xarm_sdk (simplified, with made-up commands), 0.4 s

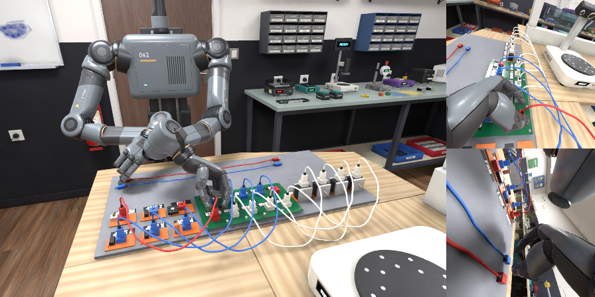R 467 -146 47, 14 -69 -71, 96 -9 28, 10, tips 16 28 124, 25 65 125, 6 44 75, -13 40 66. L 672 114 60, 73 3 -68, 27 -93 24, 11, tips 17 -27 124, 25 -65 125, 6 -44 75, -13 -40 67. Base. Camera 1190 35 444, -90 17 -41, 19 98 -1
right.set_servo_cartesian([466.7, -146.2, 47.2, 158.6, 40.4, 70.3])
right.set_gripper_position(91)
right.move_thumb(16.3, 27.6, 123.8)
right.move_index(25.1, 65.1, 125.0)
right.move_middle(5.6, 43.6, 74.7)
right.move_ring(-13.1, 40.3, 66.4)
left.set_servo_cartesian([672.0, 113.7, 60.0, 160.2, -43.7, 30.0])
left.set_gripper_position(94)
left.move_thumb(16.7, -27.3, 123.7)
left.move_index(25.2, -65.1, 124.6)
left.move_middle(5.6, -43.7, 74.9)
left.move_ring(-13.1, -40.4, 66.7)
base.move(0.0, 0.0, 0.0)

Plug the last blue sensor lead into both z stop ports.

right.set_servo_cartesian([466.4, -145.9, 47.4, 158.6, 40.4, 70.3])
right.set_gripper_position(95)
right.move_thumb(15.7, 27.1, 123.6)
right.move_index(24.9, 65.5, 125.3)
right.move_middle(5.6, 43.7, 74.6)
right.move_ring(-13.3, 40.5, 65.8)
left.set_servo_cartesian([665.7, 113.0, 60.2, 160.2, -43.8, 30.0])
left.set_gripper_position(93)
left.move_thumb(16.7, -27.6, 123.6)
left.move_index(25.2, -64.6, 124.7)
left.move_middle(5.6, -43.6, 74.9)
left.move_ring(-13.4, -40.5, 66.4)
base.move(-0.1, 0.0, 0.0)
